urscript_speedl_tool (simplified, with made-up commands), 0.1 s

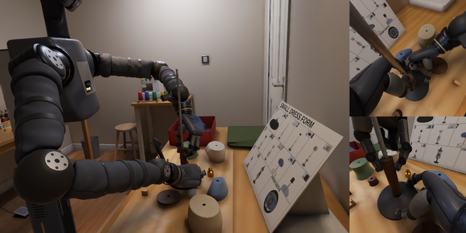R 9 436 773, -9 74 67, 97 -9 23, 71, tips 20 3 124, 24 88 125, 8 89 125, -10 40 65, -21 39 58. L 5 340 804, -37 92 -15, -74 -19 64, 18, tips 16 -30 124, 24 -63 125, 6 -64 126, -10 -41 57, -22 -41 51. Base. Camera 1270, -2 25 97, 100 8 0

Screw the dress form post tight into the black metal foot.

right: speedl(in_tool([0.000, 0.000, 0.000, 0.00, 0.00, 0.00]), a=5)
right: rq_move(74)
right: set_thumb([0.000, 0.000, 0.000])
right: set_index([0.000, 0.000, 0.000])
right: set_middle([0.000, 0.000, 0.000])
right: set_ring([0.000, 0.000, 0.000])
right: set_little([0.000, 0.000, 0.000])
left: speedl(in_tool([0.005, -0.005, 0.002, -0.51, -0.36, 1.31]), a=5)
left: rq_move(245)
left: set_thumb([-0.013, 0.005, -0.002])
left: set_index([0.000, 0.000, 0.000])
left: set_middle([0.000, 0.000, 0.000])
left: set_ring([0.003, -0.017, -0.008])
left: set_little([0.000, 0.000, 0.000])
set_base([0.000, 0.000, 0.00])
